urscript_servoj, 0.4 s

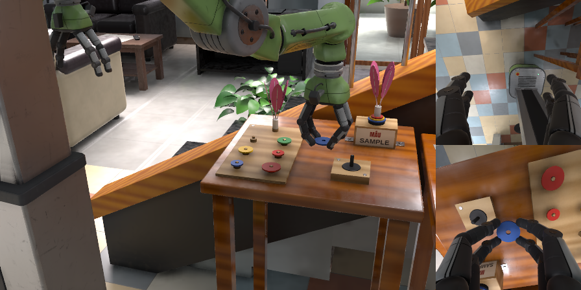R joints 20 -4 41 50 147 105 42, 478 -343 69, 0 0 -100, 10 100 0, 25, tips 18 -20 147, 18 21 146, -18 21 147, -18 -21 147. L joints 9 -36 65 83 58 -146 139, 387 247 215, 0 0 -100, 0 -100 0, 126, tips 18 74 147, 18 -74 147, -18 -74 147, -18 74 147. Torso joints 827. Base. Camera -485 -525 498, 83 38 -42, 40 -91 -4
servoj([0.3536, -0.0668, 0.7130, 0.8718, 2.5693, 1.8319, 0.7391]) # right
rq_move(204) # right
set_thumb([0.018, -0.020, 0.147]) # right
set_index([0.018, 0.021, 0.146]) # right
set_middle([-0.018, 0.021, 0.147]) # right
set_ring([-0.018, -0.021, 0.147]) # right
servoj([0.1606, -0.6369, 1.1390, 1.4470, 1.0180, -2.5424, 2.4279]) # left
rq_move(0) # left
set_thumb([0.018, 0.074, 0.147]) # left
set_index([0.018, -0.074, 0.147]) # left
set_middle([-0.018, -0.074, 0.147]) # left
set_ring([-0.018, 0.074, 0.147]) # left
set_torso([0.827])
set_base([0.000, 0.000, 0.0000])

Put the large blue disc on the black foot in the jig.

servoj([0.5038, -0.0367, 0.7051, 0.8425, 2.5663, 1.8219, 0.5947]) # right
rq_move(233) # right
set_thumb([0.018, -0.018, 0.146]) # right
set_index([0.018, 0.017, 0.146]) # right
set_middle([-0.018, 0.017, 0.146]) # right
set_ring([-0.018, -0.017, 0.146]) # right
servoj([0.1607, -0.6361, 1.1384, 1.4467, 1.0173, -2.5423, 2.4274]) # left
set_base([0.000, 0.000, 0.0001])
